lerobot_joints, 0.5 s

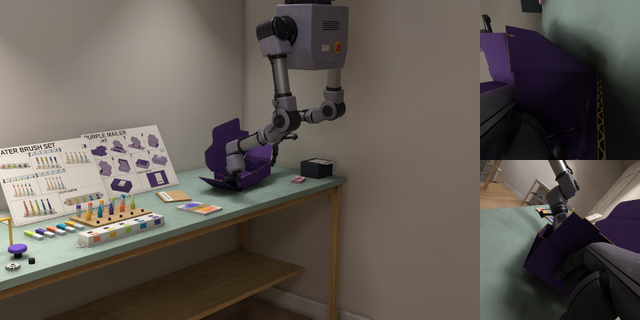R joints -3 7 87 59 -85 -95, 343 -154 77, 2 26 -97, 3 97 26, 64, tips 15 5 124, 24 87 125, 5 83 125, -14 86 121, -36 83 111. L joints -17 -1 84 77 -37 -159, 370 132 28, 81 2 -59, -6 100 -5, 0, tips 14 -33 110, 21 -48 109, 5 -45 63, -12 -43 55, -28 -40 51. Torso joints 751. Base. Camera -1494 2268 693, 63 -76 -19, -77 -64 0
{"right_j1.pos": -3.1, "right_j2.pos": 6.6, "right_j3.pos": 86.9, "right_j4.pos": 58.9, "right_j5.pos": -84.7, "right_j6.pos": -94.6, "right_grip.pos": 67, "right_thumb_x.pos": 15.2, "right_thumb_y.pos": 5.5, "right_thumb_z.pos": 124.3, "right_index_x.pos": 24.1, "right_index_y.pos": 87.0, "right_index_z.pos": 125.3, "right_middle_x.pos": 5.0, "right_middle_y.pos": 82.9, "right_middle_z.pos": 125.1, "right_ring_x.pos": -14.3, "right_ring_y.pos": 86.0, "right_ring_z.pos": 121.4, "right_little_x.pos": -35.6, "right_little_y.pos": 83.1, "right_little_z.pos": 110.7, "left_j1.pos": -17.1, "left_j2.pos": -0.6, "left_j3.pos": 83.5, "left_j4.pos": 77.2, "left_j5.pos": -36.7, "left_j6.pos": -159.1, "left_grip.pos": 0, "left_thumb_x.pos": 13.9, "left_thumb_y.pos": -33.3, "left_thumb_z.pos": 110.1, "left_index_x.pos": 20.9, "left_index_y.pos": -48.0, "left_index_z.pos": 108.5, "left_middle_x.pos": 5.0, "left_middle_y.pos": -45.3, "left_middle_z.pos": 62.8, "left_ring_x.pos": -11.8, "left_ring_y.pos": -42.6, "left_ring_z.pos": 55.4, "left_little_x.pos": -27.7, "left_little_y.pos": -39.8, "left_little_z.pos": 51.0, "t1.pos": 751.1, "forward.pos": 0.0, "left.pos": 0.0, "turn_left.pos": 0.0}

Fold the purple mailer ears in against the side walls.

{"right_j1.pos": -0.6, "right_j2.pos": 0.8, "right_j3.pos": 83.8, "right_j4.pos": 57.5, "right_j5.pos": -88.9, "right_j6.pos": -97.5, "right_grip.pos": 50, "right_thumb_x.pos": 15.3, "right_thumb_y.pos": 15.1, "right_thumb_z.pos": 124.3, "right_index_x.pos": 23.7, "right_index_y.pos": 77.0, "right_index_z.pos": 125.4, "right_middle_x.pos": 5.0, "right_middle_y.pos": 77.4, "right_middle_z.pos": 125.6, "right_ring_x.pos": -13.9, "right_ring_y.pos": 77.6, "right_ring_z.pos": 121.4, "right_little_x.pos": -36.3, "right_little_y.pos": 87.8, "right_little_z.pos": 109.1, "left_j1.pos": -16.8, "left_j2.pos": -0.4, "left_j3.pos": 82.2, "left_j4.pos": 77.7, "left_j5.pos": -36.8, "left_j6.pos": -160.6, "left_grip.pos": 0, "left_thumb_x.pos": 20.6, "left_thumb_y.pos": -64.0, "left_thumb_z.pos": 89.3, "left_index_x.pos": 20.0, "left_index_y.pos": -26.5, "left_index_z.pos": 88.2, "left_middle_x.pos": 5.0, "left_middle_y.pos": -45.3, "left_middle_z.pos": 62.9, "left_ring_x.pos": -11.7, "left_ring_y.pos": -42.6, "left_ring_z.pos": 55.3, "left_little_x.pos": -27.5, "left_little_y.pos": -39.9, "left_little_z.pos": 50.9, "t1.pos": 750.4, "forward.pos": -0.1, "left.pos": -0.1, "turn_left.pos": 0.0}
